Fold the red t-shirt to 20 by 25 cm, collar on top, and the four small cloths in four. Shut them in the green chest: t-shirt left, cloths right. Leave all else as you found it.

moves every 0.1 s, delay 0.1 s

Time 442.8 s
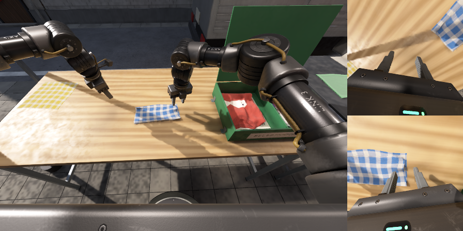C552 R505632372494599510594502534044e556546330 L412615375499597526557522421058e378536310 E500552

R498511493497514500500 L459495496500498507500
R499511496498511500503 L460497496500498507504
R500510498498506500500 L462499495500498506500
R499510498498503500500 L466500495499498505500
R499508499499502500500 L473500496500499504500
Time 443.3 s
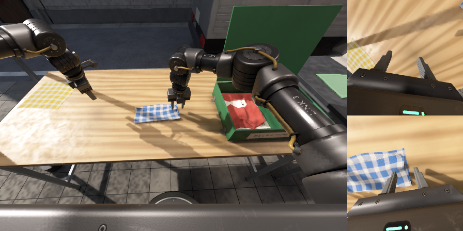C552 R504638369496600506599503515047e554551330 L392613372487596525557528423068e372533305 E500552

R500506500 L481500498500499503500
R501503500 L490499499
L497499499500500501503
hold
L501500500
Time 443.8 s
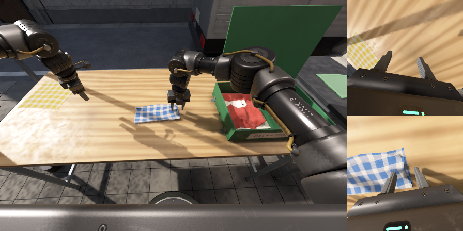C552 R504640369496600505599503514047e553553330 L385613371483595525557530423068e370534302 E500552

hold
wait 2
R500502500
R499505500
R498509500
R498510500
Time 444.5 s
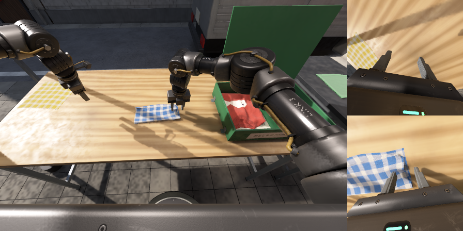C552 R504641369496600505599503514047e553554330 L386613372483595525557530423071e370534303 E500552

R499510501
R499509501
R499507500
R499506500
R499505500
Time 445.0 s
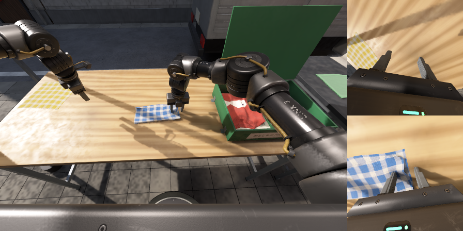C552 R503645370496600506599503514047e551557330 L386613372483595525557530423071e370534303 E500552

R499504499
R499503499
hold
R498502499499500501488
R496502499
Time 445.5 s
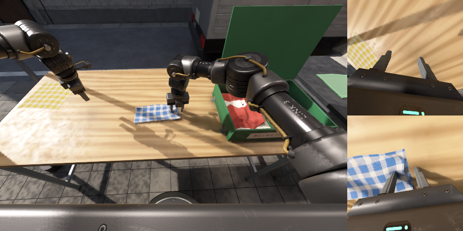C552 R503645369497600506599503514047e551557330 L386614372483595525557530423071e370534303 E500552

R493502499500500501476
R491502498
R493502499500500500490
R494502499500500500490 L500500500
R494502499500500500490
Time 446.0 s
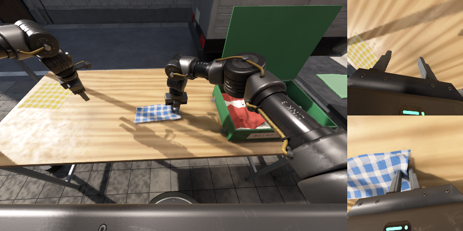C552 R501645369496600505599503514020e548557329 L386613372483595525557530423071e370534303 E500552

R494503499500500500494
R495503499500500500495
hold
R499502499
hold
